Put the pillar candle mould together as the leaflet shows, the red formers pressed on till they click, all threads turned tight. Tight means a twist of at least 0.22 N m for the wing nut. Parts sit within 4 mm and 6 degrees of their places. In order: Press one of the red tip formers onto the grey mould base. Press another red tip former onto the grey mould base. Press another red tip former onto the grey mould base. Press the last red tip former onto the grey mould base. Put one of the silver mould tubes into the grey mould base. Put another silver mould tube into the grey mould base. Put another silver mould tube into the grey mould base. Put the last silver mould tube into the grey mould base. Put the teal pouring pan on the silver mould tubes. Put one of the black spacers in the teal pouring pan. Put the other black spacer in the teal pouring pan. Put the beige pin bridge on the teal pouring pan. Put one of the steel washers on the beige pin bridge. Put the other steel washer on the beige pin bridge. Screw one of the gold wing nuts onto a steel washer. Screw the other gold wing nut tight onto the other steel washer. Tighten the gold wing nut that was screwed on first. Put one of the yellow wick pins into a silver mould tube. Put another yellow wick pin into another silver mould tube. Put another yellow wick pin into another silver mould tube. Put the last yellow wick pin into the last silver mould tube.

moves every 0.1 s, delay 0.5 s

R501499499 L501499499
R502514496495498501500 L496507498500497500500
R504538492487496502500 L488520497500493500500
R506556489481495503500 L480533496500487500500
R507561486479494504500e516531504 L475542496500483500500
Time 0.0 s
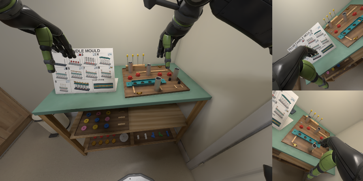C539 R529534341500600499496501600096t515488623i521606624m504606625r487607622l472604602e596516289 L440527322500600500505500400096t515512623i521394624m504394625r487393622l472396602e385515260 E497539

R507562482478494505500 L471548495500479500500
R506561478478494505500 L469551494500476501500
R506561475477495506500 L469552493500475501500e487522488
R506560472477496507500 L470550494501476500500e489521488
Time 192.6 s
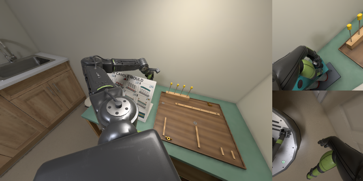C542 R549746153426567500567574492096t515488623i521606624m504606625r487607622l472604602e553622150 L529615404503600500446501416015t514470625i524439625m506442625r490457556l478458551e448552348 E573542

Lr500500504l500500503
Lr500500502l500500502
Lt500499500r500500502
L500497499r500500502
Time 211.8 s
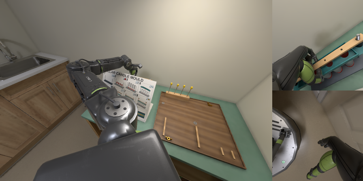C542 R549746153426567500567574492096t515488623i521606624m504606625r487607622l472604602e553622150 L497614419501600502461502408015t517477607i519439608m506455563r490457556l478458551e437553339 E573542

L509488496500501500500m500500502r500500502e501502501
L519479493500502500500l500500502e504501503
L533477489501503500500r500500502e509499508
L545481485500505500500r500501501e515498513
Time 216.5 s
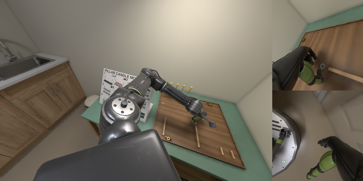C542 R548746153425567500566574492096t515488623i521606624m504606625r487607622l472604602e552622151 L604644329503600501408503461021t517478607i517428608m506456574r490460566l479461559e515570353 E573542

L499502500
L499502500
hold
hold
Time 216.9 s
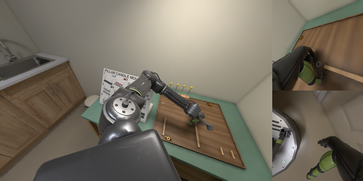C542 R548746153425567500566574492096t515488623i521606624m504606625r487607622l472604602e552622150 L603650329503600501408503460021t517478607i517428608m506456574r490460566l479461559e516573352 E573542

Lt501495501i500505500
L499501500
L499500500i500505500
Li501505500
Li501505500
Lt500503500i501505500
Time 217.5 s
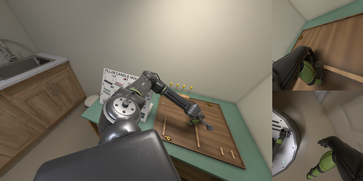C542 R548746154426567500566574492096t515488623i521606624m504606625r487607622l472604602e553622151 L604651329503600501408503460021t516478606i517428608m506456574r490460566l479461559e517573352 E573542

Li500505500
L499500500i500505500
Li501505500
Li501505500
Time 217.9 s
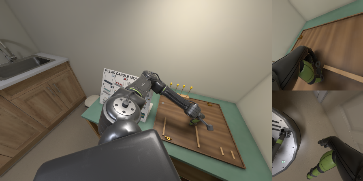C542 R548746154425567500566574492096t515488623i521606624m504606625r487607622l472604602e553622151 L603650329503600501408503460013t517474606i518435608m506456574r490460566l479461559e517573352 E573542

Li500505500
Li500500499
Lt500497499i500502498m500500499r500500499
Lt501494499i501503498m500500497r500500497l500500498
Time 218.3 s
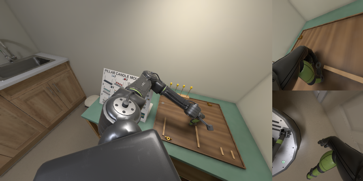C542 R548746154425567500566574492096t515488623i521606624m504606625r487607622l472604602e552622151 L604650329503600501408503460012t517476606i518441608m506456574r490460566l479461559e516573352 E573542

Lt501494498i501506497
Lm500500497r500500497l501500497
Lt499497498m500500497r500500497
Lm500500497r500500497l501499498
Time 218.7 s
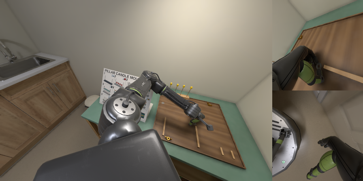C542 R548746154425567500566574492096t515488623i521606624m504606625r487607622l472604602e552622151 L603650329503600501408503460012t517477606i519444608m506456574r490460566l479461559e516573352 E573542

Lm500500497r500500497l500500498
hold
Lm500500497r500499497l500500498
hold
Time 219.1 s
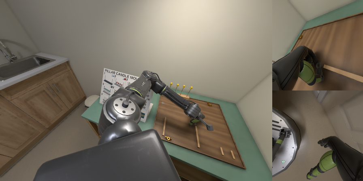C542 R548746154426567500566574492096t515488623i521606624m504606625r487607622l472604602e553622151 L603650329503600501408503460010t518474607i518442608m507456570r490460563l479461557e517573352 E573542

Lm500500497l500499498
Lr499499498
hold
Lm500499499r500499499l500499499
hold
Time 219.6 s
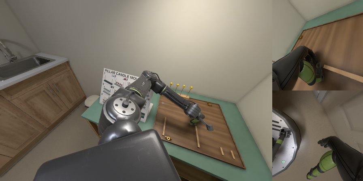C542 R548746154426567500566574492096t515488623i521606624m504606625r487607622l472604602e553622151 L603650329503600501408503460010t518474607i518442608m507456566r490460558l479460553e516573352 E573542

L499497500r500498499l500499499
L499493500t498498498i501507496
L500489500
L500488500500501499500t498499498i501506496
L499488499i501506497
L498487499
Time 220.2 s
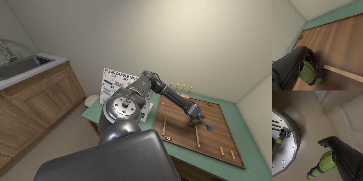C542 R548746154425567500566574492096t515488623i521606624m504606625r487607622l472604602e553622151 L603650329503600501408503460010t518474607i518442609m507455563r490458556l478459551e516573352 E573542

L499489500t500499499i501505498r500500501l501500501
Lt500500499i501503498m500501502r500501502l501501502
Lm500501503r500501503
Li501503498m500501503r500501503l500501502
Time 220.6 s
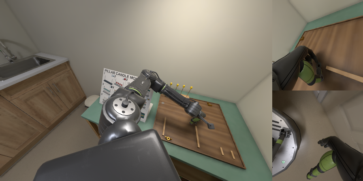C542 R548746154425567500566574492096t515488623i521606624m504606625r487607622l472604602e552622151 L603647329504600501408504461011t516475607i518442608m507455563r490457556l478458551e515572353 E573542

Lm500500503
L496492503
L491480511500499500500
L485470521500498500500
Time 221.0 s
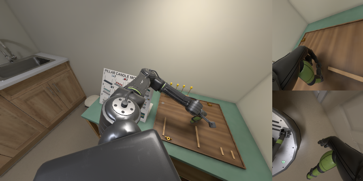C542 R548746153425567500566574492096t515488623i521606624m504606625r487607622l472604602e552622151 L603643329504600501408504461011t516475606i519443608m507456564r490457557l479459552e515570353 E573542

L479464528500498500500
L475461534500497501500
L473458537500497501500
L472457538500497500500l501500501
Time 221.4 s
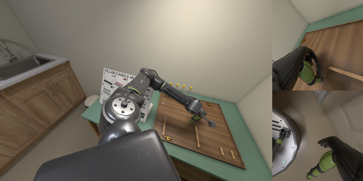C542 R548746153425567500566574492096t515488623i521606624m504606625r487607622l472604602e552622151 L602641330504600501408504461011t516476606i519443608m507456568r490458560l478460554e514570354 E573542

L471457539500496500500t500498500i500504499l501500500
L470459539500496501500i500504498m500500499
L468461539500496501500t500497499i500505498m500500498r500500499
L465464540501496500500l500499499
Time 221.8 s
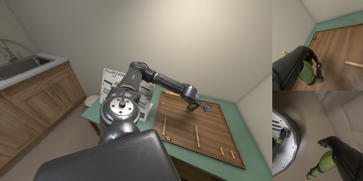C542 R548746153426567500566574492096t515488623i521606624m504606625r487607622l472604602e553622150 L594626343503600501410504457011t516476606i519443608m507456568r490458560l478460554e502563358 E573542

L462469541501496500500r500500498
L459474541500496500500t500499499i501504498r500500499
L456479540500496500500m500500501r500500501l500501501
L453485539500495501500e466500490
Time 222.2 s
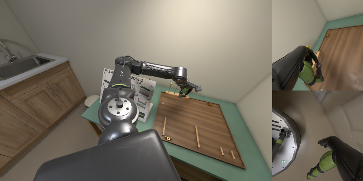C542 R548746153425567500566574492096t515488623i521606624m504606625r487607622l472604602e553622150 L582608360503600501412504452011t516475607i519443608m507456567r490458560l479460554e484556359 E573542

L451491538500495501500m500500502e468502489
L450495538500495500500e470503488
L449497538500496500500e472502486
L449498536500496500500e476502487
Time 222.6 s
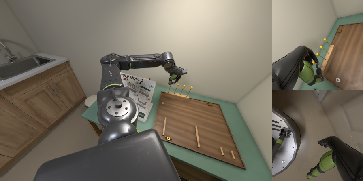C542 R548746153426567500566574492096t515488623i521606624m504606625r487607622l472604602e553622150 L565596378504600502416504446011t517475607i518443608m507456566r490458558l479459553e468553356 E573542

L448499535500495500500e480503486
L447499533500495500500
L446500531500496501500
L445500529501496500500t500498498m500500499
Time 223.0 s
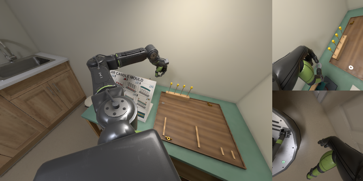C542 R549746153426567500567574492096t515488623i521606624m504606625r487607622l472604602e553622150 L544593395503600502420504440011t517475607i519443608m507456568r490458560l478460554e454553351 E573542

L444500527501496500500i501505497r500500499
L442501524500496500500t500497499m500500498l500499499
L442501522500496500500r500500498e492507493
L443502520500496501500m500500498l500499499
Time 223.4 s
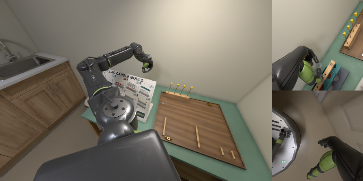C542 R549746153426567500567574492096t515488623i521606624m504606625r487607622l472604602e553622150 L521593410503600502424504435011t517475607i519443608m507456568r490458560l478460554e445554345 E573542

L446503518501496501500
L453503515501497500500
L459504513500498500500
L469506510
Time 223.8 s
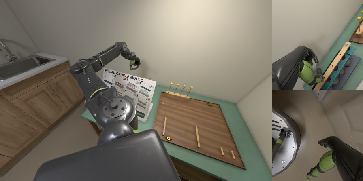C542 R549746153426567500567574492096t515488623i521606624m504606625r487607622l472604602e553622150 L496594422503600502428504431010t517475607i519443608m507456566r490458559l478459554e439555341 E573542

L479509507
L488508504501499501500
hold
hold
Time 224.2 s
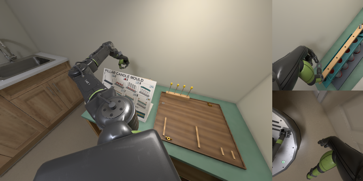C542 R549746153426567500567574492096t515488623i521606624m504606625r487607622l472604602e553622150 L473596429503600503432504427010t517475608i519443608m507456565r490458558l478459553e438558339 E573542

L502499499500500500500
L501499499
hold
hold
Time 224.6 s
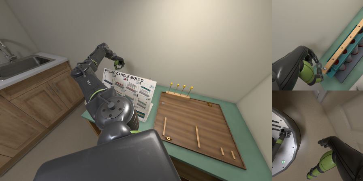C542 R549746153426567500567574492096t515488623i521606624m504606625r487607622l472604602e553622150 L465600432502600503432504426010t517475608i519443608m507456565r490458558l478459553e439559340 E573542

hold
L503499498
hold
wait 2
L500503499
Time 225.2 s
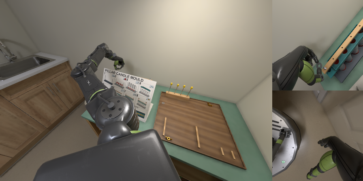C542 R549746153426567500567574492096t515488623i521606624m504606625r487607622l472604602e553622150 L465600432502600503433504426010t517475608i519443608m507456565r490458558l478459553e439559340 E573542

L500508499
L500511499
L500511500
L500508500
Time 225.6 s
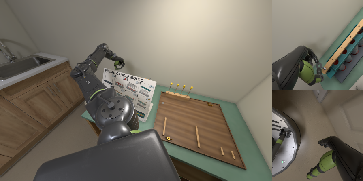C542 R549746153426567500567574492096t515488623i521606624m504606625r487607622l472604602e553622150 L465600432502600503432504426010t517475608i519443608m507456565r490458558l478459553e439559340 E573542

L501504499
L502501499
hold
L501499499t499497497r499499499l501500499
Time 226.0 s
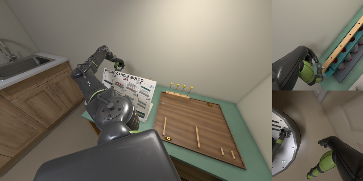C542 R549746153426567500567574492096t515488623i521606624m504606625r487607622l472604602e553622150 L465604432502600503433504426010t517475608i519443608m507456565r490458558l478459553e439560340 E573542

hold
hold
L501500500
L501501501
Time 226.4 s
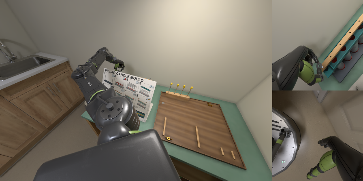C542 R549746153426567500567574492096t515488623i521606624m504606625r487607622l472604602e553622150 L465606432502600503432504426010t517475608i519443608m507456565r490458558l478459553e439561340 E573542

L502503501
L502504500
L501506499
L501508499
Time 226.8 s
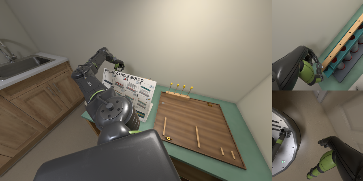C542 R549746153426567500567574492096t515488623i521606624m504606625r487607622l472604602e553622150 L464606432502600503432504426010t517474607i519443609m507456565r490457557l479459552e439561340 E573542

L501508499
L501506499
L501503499
hold
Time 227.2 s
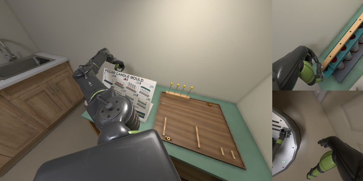C542 R549746153426567500567574492096t515488623i521606624m504606625r487607622l472604602e553622150 L465608432502600503432504426010t517474607i519443609m507456565r490457557l479459552e439562341 E573542

hold
Lt499498499i500504498
Lt500499499i500501499
Lt500501500i500499500
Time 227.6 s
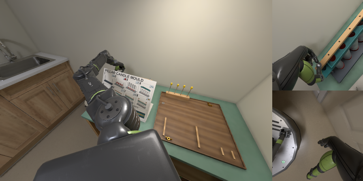C542 R549746153426567500567574492096t515488623i521606624m504606625r487607622l472604602e553622150 L465612432502600503432504426010t517474607i519443609m507456565r490457557l479459552e439563340 E573542

Lt499504500i500497500
Lt499506501i500495500
Lt499507500i498486499m500501504r500500503l500500502
Lt500501499m500500506r500500504l500501503
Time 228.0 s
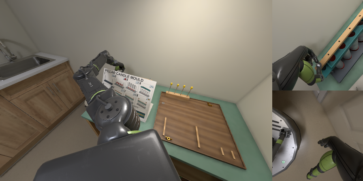C542 R549746153426567500567574492096t515488623i521606624m504606625r487607622l472604602e553622150 L465612432502600503432504426010t517474607i518443609m507456565r490457557l479459552e439563340 E573542

Lt501498499m500500506r500501503
L501499499m500500505r500501502l501503504
Lr500502504l501502503
L502497498m500500502l501501503
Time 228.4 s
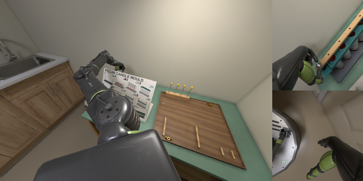C542 R549746153426567500567574492096t515488623i521606624m504606625r487607622l472604602e553622150 L465612432502600503432504426017t516479607i518438608m507456565r490457557l478459552e440563340 E573542

L508487495500499500500r500501503
L516477490499497500500r500500502
L527472482499494501500r500500502l500499501
L536472476499491501500
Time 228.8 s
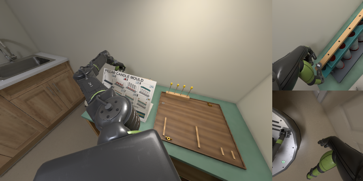C542 R549746153426567500567574492096t515488623i521606624m504606625r487607622l472604602e553622150 L465612432502600503432504426022t517479606i517427608m507457572r490459561l479461556e440563340 E573542

L542473473499489501500
L543475473498488501500
L540478476498489501500e500487500
L535481479498491500500
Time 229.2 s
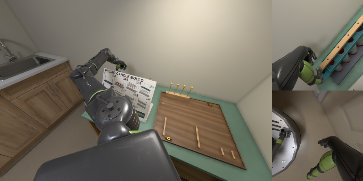C542 R549746153426567500567574492096t515488623i521606624m504606625r487607622l472604602e553622150 L469606429502600502435503424021t517478606i517427608m507457574r490460565l479461559e437561339 E573542

L528485483499493500500
L521489487499495500500
L512493492
hold
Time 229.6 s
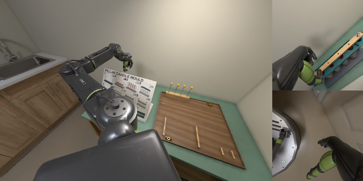C542 R549746153426567500567574492096t515488623i521606624m504606625r487607622l472604602e553622150 L486595419500600501447501415021t517478606i517427608m507457574r490460566l479461559e432553335 E573542

hold
hold
B503498497
B512492489
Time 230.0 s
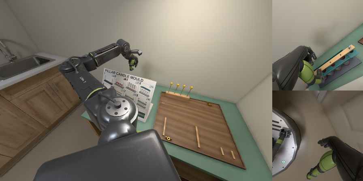C542 R549746153426567500567574492096t515488623i521606624m504606625r487607622l472604602e553622150 L497589412500600500455500410021t517478606i517427608m507457574r490460566l479461559e434550336 E573542

B525483478
B536475467
B544470460
B547467457
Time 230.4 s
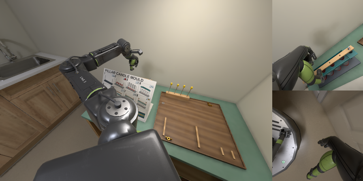C542 R549746153426567500567574492096t515488623i521606624m504606625r487607622l472604602e553622150 L497589412500600500455500410021t517478606i517427608m507457574r490460566l479461559e434550336 E573542

B546468458
B540472463
B531478471
B520486482
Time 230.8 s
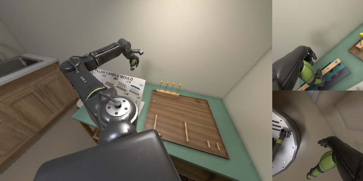C542 R550746153426567500567574492096t515488623i521606624m504606625r487607622l472604602e553622151 L499589412501600500455500411021t517478606i517427608m507457574r490460566l479461559e431550336 E573542

hold
hold
hold
hold
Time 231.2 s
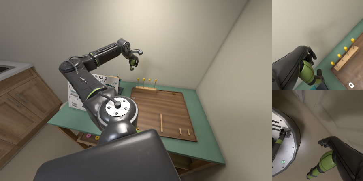C542 R547746153425566500566575492096t515488623i521606624m504606625r487607622l472604602e550622152 L497589412500600500455499411021t517478606i517427608m507457574r490460566l479461559e429550336 E573542

hold
hold
hold
hold
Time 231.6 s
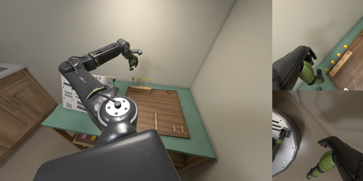C542 R548746153426567500567574492096t515488623i521606624m504606625r487607622l472604602e553622150 L496589412500600500455500410021t517478606i517427608m507457574r490460566l479461559e433550336 E573542

hold
hold
L494501487500496500500
L487505475501492500500
